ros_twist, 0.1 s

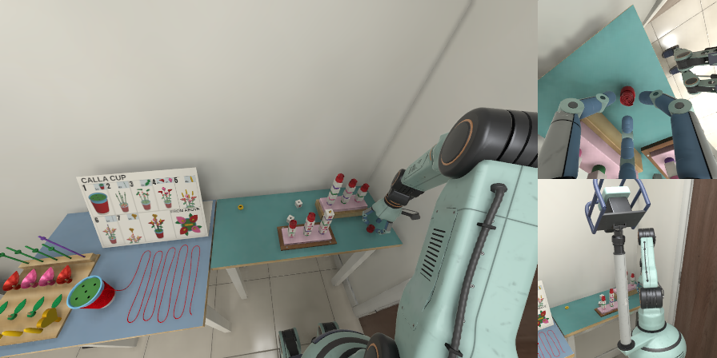R 375 -290 854, 0 0 -100, -46 89 0, 39, tips 0 -28 147, 24 14 147, -24 14 146. Base. Camera 53 199 1523, 69 -9 -72, -13 -99 0

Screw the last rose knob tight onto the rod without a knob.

twist: {linear: {x: -0.005, y: 0.000, z: -0.050}, angular: {x: 0.00, y: 0.00, z: 0.00}}
gripper: {position: 0.039}
thumb: {thumb_x: 0.000, thumb_y: 0.000, thumb_z: 0.000}
index: {index_x: 0.000, index_y: 0.000, index_z: 0.000}
middle: {middle_x: 0.000, middle_y: 0.000, middle_z: 0.000}
cmd_vel: {linear: {x: 0.000, y: 0.000}, angular: {z: 0.00}}
